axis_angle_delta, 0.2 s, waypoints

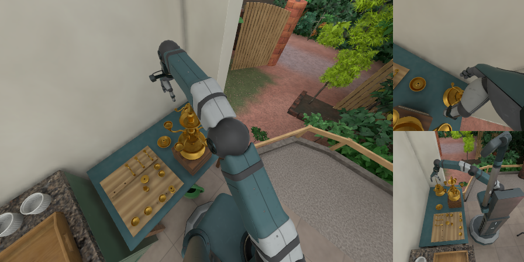R 308 657 442, -6 -23 -97, 33 92 -23, 96, tips 15 5 124, 22 114 120, 4 121 122. Base. Head 40 56. Camera -6 220 895, 43 36 -83, 64 -77 0

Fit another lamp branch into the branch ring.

position: 0.0 -0.1 0.1; rotation: 0.92 0.36 -0.12 0.1; thumb: 0.0 0.0 0.0; index: 0.0 0.0 0.0; middle: 0.0 -0.1 0.0
base: -2.4 -0.1 6.1
